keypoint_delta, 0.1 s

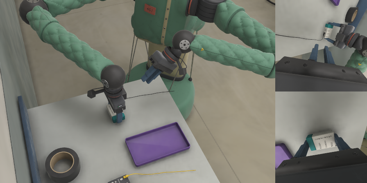R -67 1053 761, 0 100 0, -41 0 91, 79. L 57 958 854, -65 71 -29, -64 -71 -29, 20. Camera 1930, 2 77 64, 100 -2 0

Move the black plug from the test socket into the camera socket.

R501502500507499482491499517 L500500500
